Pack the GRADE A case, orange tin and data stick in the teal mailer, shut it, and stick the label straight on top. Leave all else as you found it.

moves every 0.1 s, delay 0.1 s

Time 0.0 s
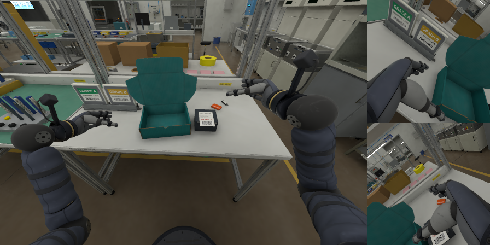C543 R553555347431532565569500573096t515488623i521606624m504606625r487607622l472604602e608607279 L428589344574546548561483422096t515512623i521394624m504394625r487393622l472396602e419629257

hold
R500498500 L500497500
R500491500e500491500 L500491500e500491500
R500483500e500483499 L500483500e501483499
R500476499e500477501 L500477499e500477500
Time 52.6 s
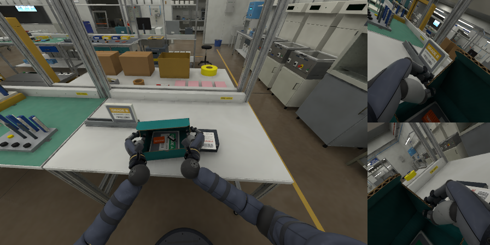C543 R511619356457527586587489547000t515540625i524555626m506553625r490543556l478542551e576632265 L452619349524528593595511472004t515463624i525442625m507445626r490457556l478458551e424636234

L500503494t500512500i500489499m500487499r500502503l500502504
L499502483t500519500i501479499m500478499r500503504l500501503
L496501474498502502500t500518500i498477498m499480498r500501505l501502506
L489500476497507507500i498489500m499488500r500501503e468487477
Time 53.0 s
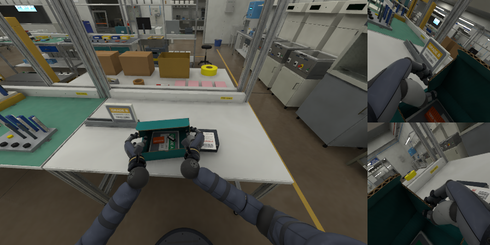C543 R511619356456527586587489548000t515539625i524555626m506553625r490543556l478542551e576632265 L452620345525529592595511471027t515473624i525431625m507432625r490459559l478460553e423636230

L483500484497511511500t500505500i498500501m500497500l500500503e453479484
L479498492496513513500r500500502l500500502e448473491
L480494497495513514500m500501500r500500502l500500502e449469498
L481486506496513514500e451465509
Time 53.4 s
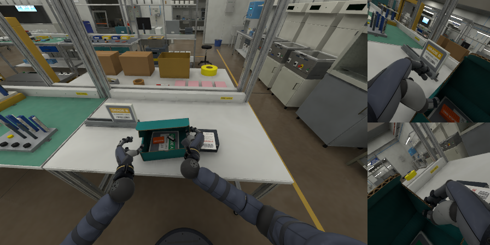C543 R511619356456527586587489548000t515539625i524555626m506553625r490543556l478542551e576632265 L447620337532537587588522458049t515485624i523420625m506421625r490460562l478460557e406628223

L483479515496513513500r500500502e454462520
L485471526495513513500r500500502l500500501e458459532
L486465533495513514500e463456538
Rt503519493m500495498 L487462536496513514500r500500502e469454538
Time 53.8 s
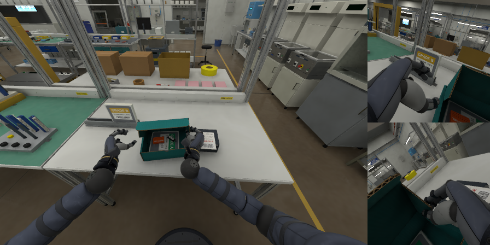C543 R511619356456527586587489548000t515539625i524555626m506553625r490543556l478542551e576632265 L440612342539550577572535440049t515485624i523421625m506421625r490460564l478461559e387613231

L490462534496513514500
L495464527495513513500
L503467518495513513500
L513472506496513514500
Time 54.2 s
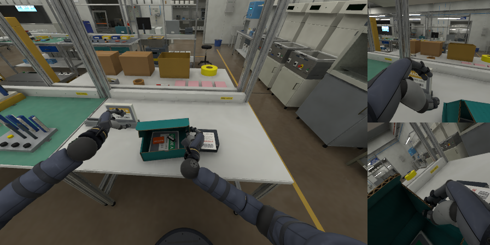C543 R511619356456527586587489548000t515539625i524555626m506553625r490543556l478542551e576632265 L436597355541563566551544426049t515485624i523421625m506421625r490460566l478461560e376594246

L521477495496513514500
L531482484495513513500
L539485475495513513500
L543488470495513513500
